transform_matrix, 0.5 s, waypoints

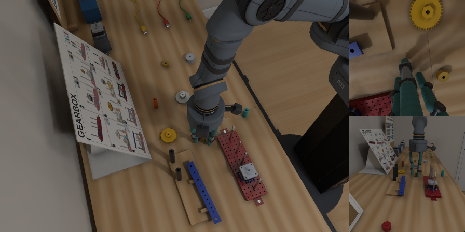R 490 -103 24, 0 0 -100, 51 -86 0, 34. Base. Camera 666 251 868, -12 -48 -87, -95 32 -5
matrix: 0.861 0.508 0.000 0.490 0.508 -0.861 -0.001 -0.103 0.000 0.000 -1.000 0.024; gripper: 0.034
base: 0.000 0.000 0.000

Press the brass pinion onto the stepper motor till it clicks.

matrix: 0.861 0.508 0.000 0.490 0.508 -0.861 -0.001 -0.103 0.000 0.000 -1.000 0.025; gripper: 0.000
